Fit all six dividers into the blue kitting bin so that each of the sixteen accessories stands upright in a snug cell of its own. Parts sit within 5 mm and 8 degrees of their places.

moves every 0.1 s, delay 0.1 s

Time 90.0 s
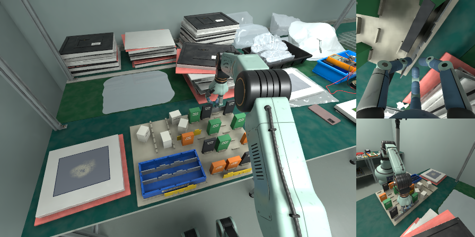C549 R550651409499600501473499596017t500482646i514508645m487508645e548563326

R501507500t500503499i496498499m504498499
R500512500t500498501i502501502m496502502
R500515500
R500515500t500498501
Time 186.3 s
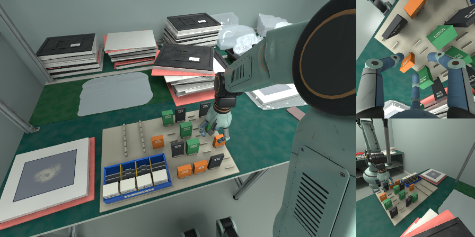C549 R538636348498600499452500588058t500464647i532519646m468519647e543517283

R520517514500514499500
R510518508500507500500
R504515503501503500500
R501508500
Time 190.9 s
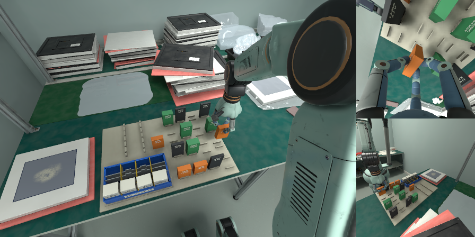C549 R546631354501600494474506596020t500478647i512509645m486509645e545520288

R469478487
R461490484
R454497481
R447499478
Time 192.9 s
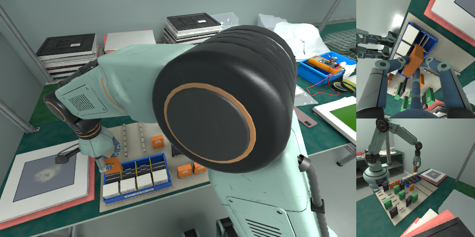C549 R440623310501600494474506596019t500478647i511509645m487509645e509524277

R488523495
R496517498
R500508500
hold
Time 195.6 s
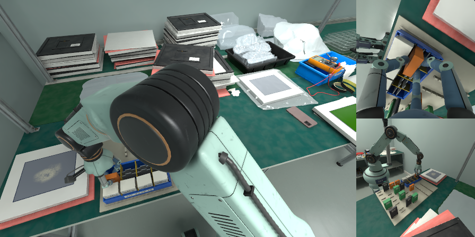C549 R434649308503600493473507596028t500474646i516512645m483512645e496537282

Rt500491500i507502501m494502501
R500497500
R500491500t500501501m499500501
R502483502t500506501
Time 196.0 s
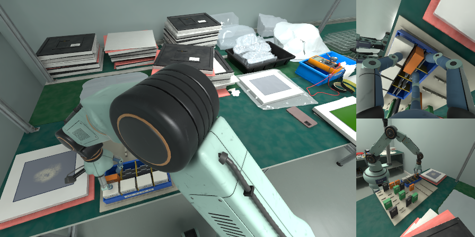C549 R435649308503600493472507596054t500460646i528517646m472517646e496536282

R504475505
R510475512t500504500
R517482520
R524490527501500501500
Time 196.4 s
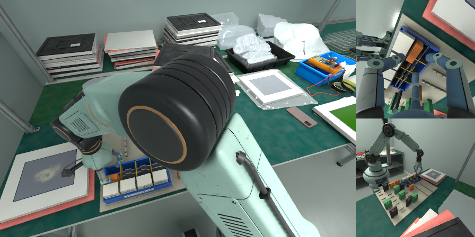C549 R437640311503600494472507596051t500466647i528517646m471517647e500532281

R530495534502500501500
R535498538502500501500
R537499541502500501500
R537499542502501501500
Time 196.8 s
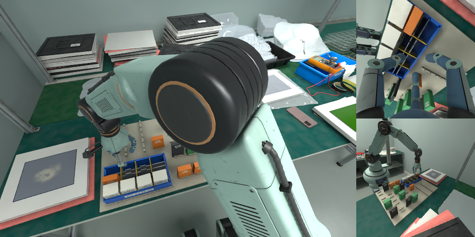C549 R450637325501600496472505596050t500466647i528517646m471517647e508529284

R538498543502501501500
R535498540502500501500
R531500535
R525505528502500500500
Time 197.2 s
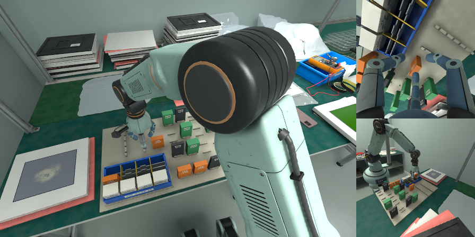C549 R466636343499600498473502596050t500466647i528517646m471517647e516529290

R519513522
R513517514
R506517507
R502512502
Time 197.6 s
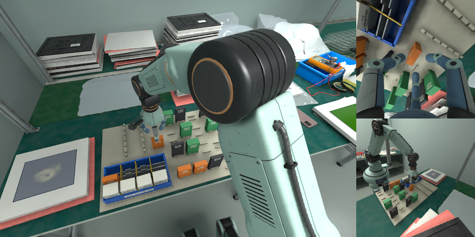C549 R475640353499600499473500596050t500466647i528517646m471517647e518531294

R500505500
hold
hold
R500504499500500501500
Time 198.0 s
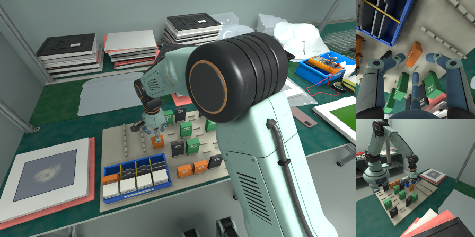C549 R475644354499600500473500596050t500466647i528517646m471517647e517533296

R500509499
R500513499
R500516499
R500514500
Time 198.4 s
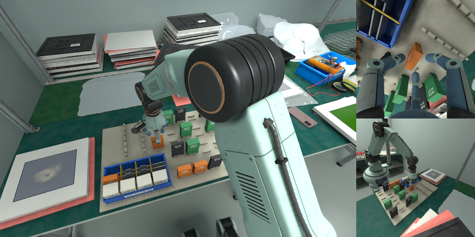C549 R475647353499600500473500596050t500466647i528517646m471517647e517534297

R500510500
R500506500
hold
hold
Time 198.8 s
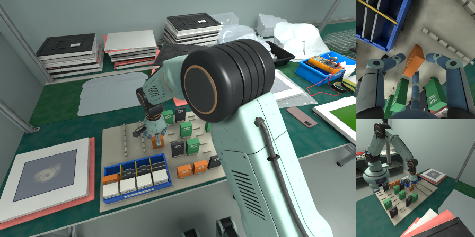C549 R475652353499600500473500596050t500466647i528517646m471517647e516536298

hold
Rt500506500i497498501m504497500
hold
Rt500506500i496498500m504497500
Rt500506500i495497500m505498500
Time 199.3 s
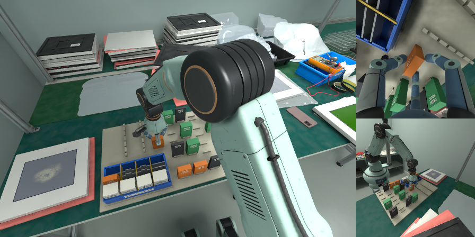C549 R475652353499600500473500596042t500472647i526515647m474514647e516536298

Rt500506500i495497500m505498500
Rt500506500i495497500m505498500
Rt500506500i495497500m504497500
Rt500501500i495497500m504497500
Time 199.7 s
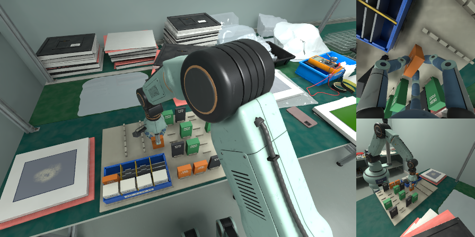C549 R475652353499600500473500596031t500478647i521512647m479512647e516536298

Ri500499500m505497500
Rm505496499
Ri501500499m505496499
Rt500503499i497498499m502498499
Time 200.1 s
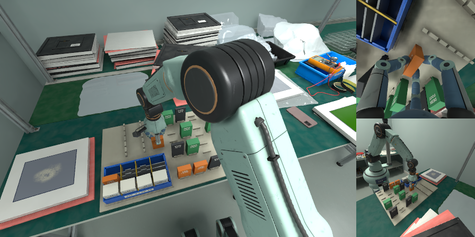C549 R475652353499600500473500596028t500477647i520512647m483511647e516536298

Rt500507497i493496497m505496497
Rt500510496i490494496m508495496
R500497500499500500500i492495497m508494496
R500492500497500499500i496495498m506494497
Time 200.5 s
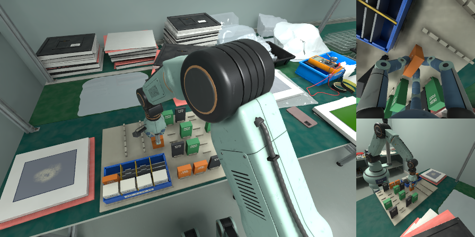C549 R475652353499600499473500596021t500479647i515510645m486510646e516536298

R500484501495500498500t500508497i495495498m505494497
R500476501495500498500
R498472497
R495473491
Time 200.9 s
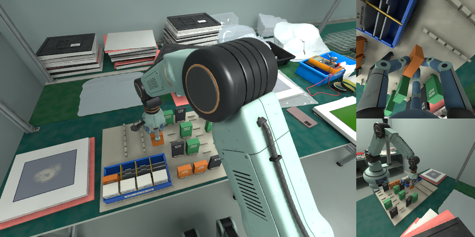C549 R475643353501600494473506596020t500479647i513510645m487510646e516535298

R490480484
R485488476
R479491467
R474490459
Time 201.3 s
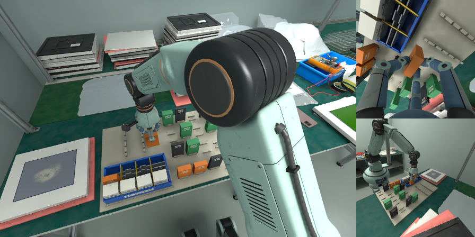C549 R470636344501600494473506596020t500479647i513510645m487510646e517530292

R471489454
R470489451
R473490455
R476491460
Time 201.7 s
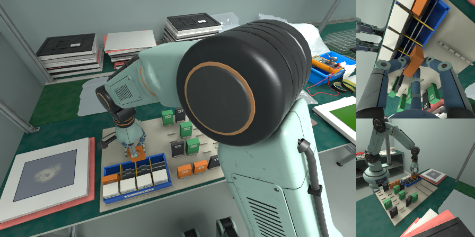C549 R457631324501600494473506596020t500479647i513510645m487510646e515525283

R481494469
R488496480
R494497490
R497499496
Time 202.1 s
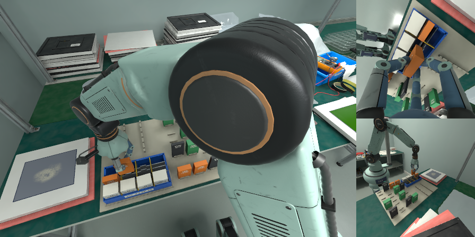C549 R450629313501600494473506596020t500479647i513510645m487510646e513523278

R499500500
hold
Ri497495498
hold
R500501500
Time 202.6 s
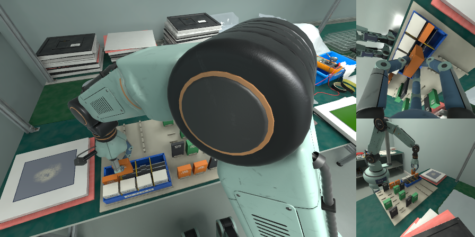C549 R450629312501600493473507596020t500479647i513510645m487510646e513523277

R500506500501501501500
R501512499
R501518499501500501500
R500521500501500502500
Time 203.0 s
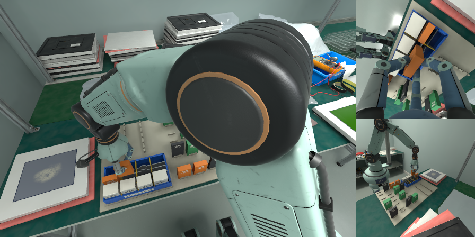C549 R450632312499600494474506596020t500479647i513510645m487510646e512523278

R500524500501500501500
R500523500
R500522499
R500520499
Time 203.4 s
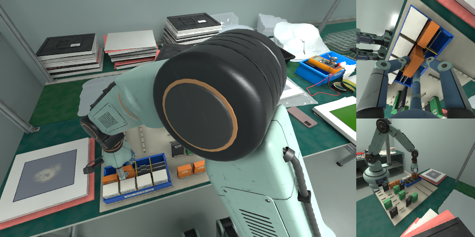C549 R450642312499600495473504596020t500479647i513510645m487510646e509526280

R500517500i498494498m504494497
R500512500
R500506500i496496497m505495497
hold
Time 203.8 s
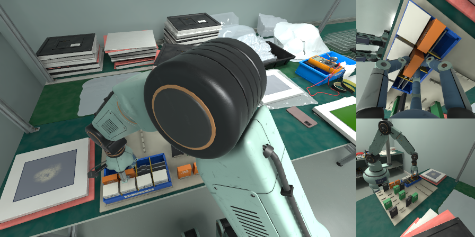C549 R450649312498600495473504596019t500479647i513510645m488510645e506529282

hold
Rt500504499i499497499m502497499
Rt500499500i501499501m500499500
Rt500497500i503501501m498501500
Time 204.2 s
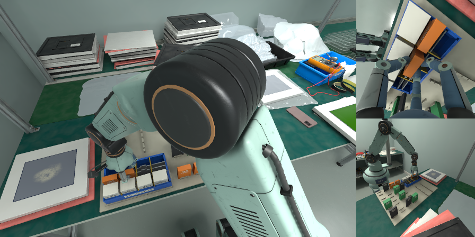C549 R449649312498600495473504596020t500479647i513510645m488511645e506529282

Rt500496500i504502500m496502500
Rt500489500i511505500m488505500
Rt500485500i516506500m483507500
Rt500485500i512504501m487504501
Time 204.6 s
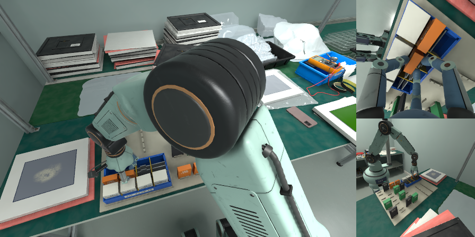C549 R449649312498600495473504596034t500472646i520514645m481514646e506529282

Rt500490500i506502501m494502501
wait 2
Rt500500501
Rt500502501
Rt500503500
Rt500504500
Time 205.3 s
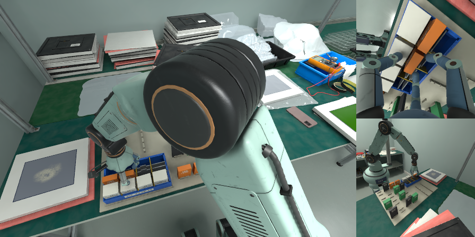C549 R450649312498600495473504596054t500460647i528517646m472517647e506529282

Rt500504500
Rt500505500
hold
Rt500504500
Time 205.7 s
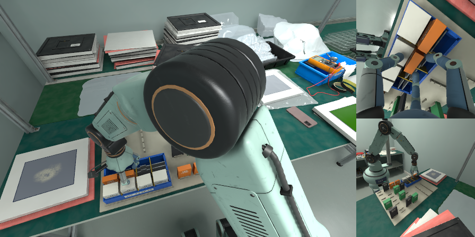C549 R450649312498600495473504596052t500464647i528517646m472517647e506529282

R500498500
R500491501
R504482501
R510474501
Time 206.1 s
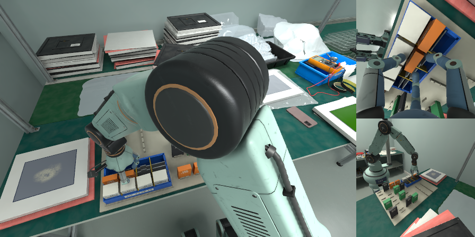C549 R450647312498600495473504596049t500467647i528517646m472517647e507528282

R521475502501500500500
R532485503t500499500
R542493505501500500500
R551496506501500500500
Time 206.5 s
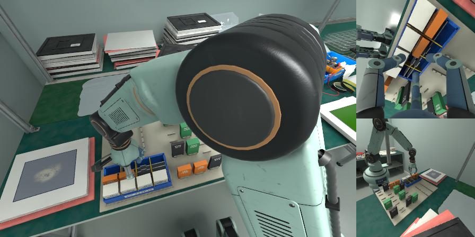C549 R458638313498600496473503596049t500467647i528517646m472517647e516522278

R558497506502500500500
R560498506
R558498506501500499500
R551498505501500499500
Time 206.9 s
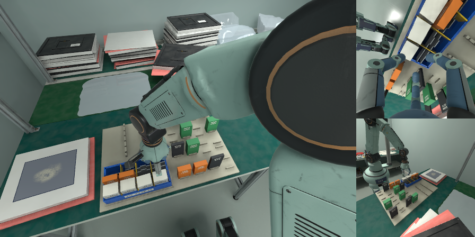C549 R483637315497600499473501596050t500467647i528517646m472517647e530515273

R543504505502500499500
R534512504
R523517503
R510517501
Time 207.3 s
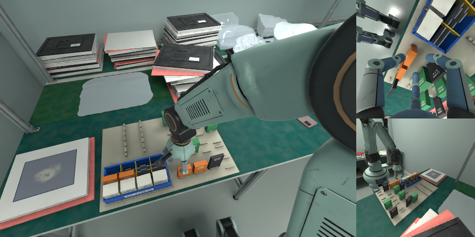C549 R502639317497600501473499596050t500467647i528517646m472517647e537512270

R503513500
hold
R500501500
hold
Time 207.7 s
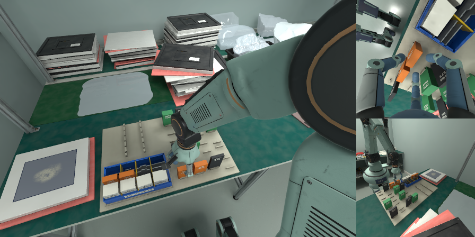C549 R505644318498600501473499596050t500467647i528517646m472517647e536514273

hold
R500504500
R500509500
R500514500
